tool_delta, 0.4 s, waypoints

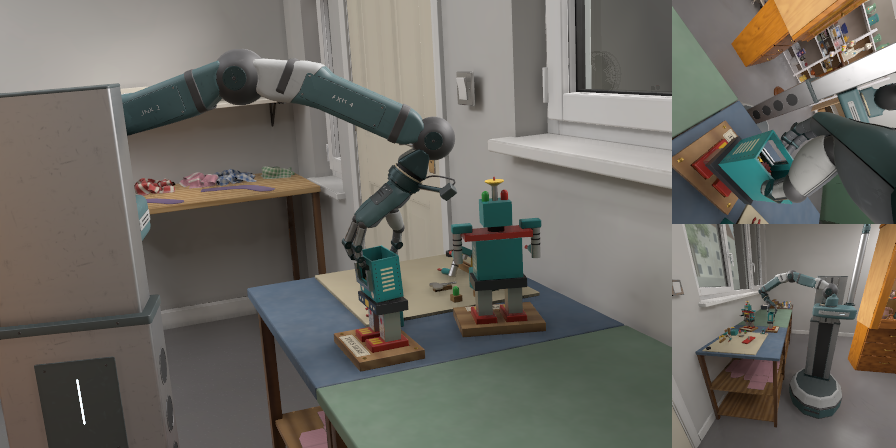R 44 371 1368, -5 95 31, -95 5 -30, 48, tips 15 14 124, 24 77 125, 7 77 125. Base. Camera 557, -2 22 98, 100 8 0

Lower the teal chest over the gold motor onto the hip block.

R500497502500500500485t502517498i499492499m500491498 B500500500
